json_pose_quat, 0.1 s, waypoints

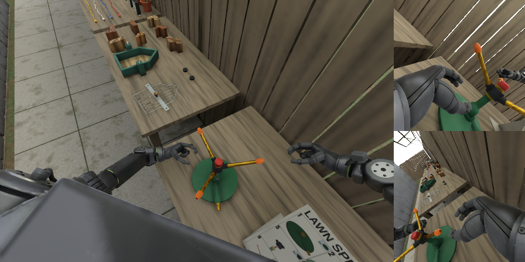R 459 -185 249, -27 85 -45, 95 15 -28, 29, tips 13 18 105, 20 60 106, 5 60 105, -8 34 55, -18 32 50. L 412 151 103, -20 -98 -4, -98 20 0, 45, tips 13 -10 104, 20 -68 106, 6 -68 105, -9 -34 55, -18 -33 50. Base. Camera 120 23 769, 52 18 -83, 33 -94 0
{"right": {"position": [0.459, -0.185, 0.249], "rotation": [0.468, -0.606, -0.597, -0.239], "gripper": 0.029, "thumb": [0.013, 0.018, 0.105], "index": [0.020, 0.060, 0.106], "middle": [0.005, 0.060, 0.105], "ring": [-0.008, 0.034, 0.055], "little": [-0.018, 0.032, 0.050]}, "left": {"position": [0.412, 0.151, 0.103], "rotation": [0.537, 0.454, -0.558, 0.440], "gripper": 0.045, "thumb": [0.013, -0.010, 0.104], "index": [0.020, -0.068, 0.106], "middle": [0.006, -0.068, 0.105], "ring": [-0.009, -0.034, 0.055], "little": [-0.018, -0.033, 0.050]}, "base": [0.000, 0.000, 0.000]}

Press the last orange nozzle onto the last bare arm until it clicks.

{"done": true}
